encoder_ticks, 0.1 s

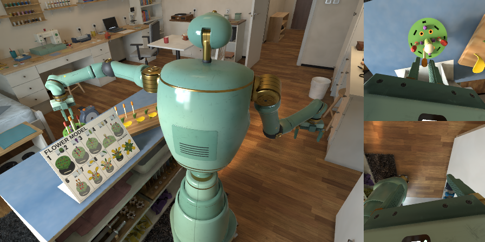R joints 26 11 48 85 39 -134 -2, 350 -558 43, 0 -1 -100, 0 -100 1, 110. L joints 93 64 100 66 -63 -99 -51, -16 751 237, -1 0 -100, 75 -66 -1, 23. Torso joints 378. Base. Camera -783 -187 876, 78 27 -57, 29 -95 -5
2338,2169,2594,3017,2497,529,2030,110,3103,2781,3188,2804,1330,923,1463,23,378,0,0,2048

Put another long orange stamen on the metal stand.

2338,2170,2594,3016,2497,529,2030,110,3121,2780,3162,2807,1338,904,1469,23,378,0,0,2048
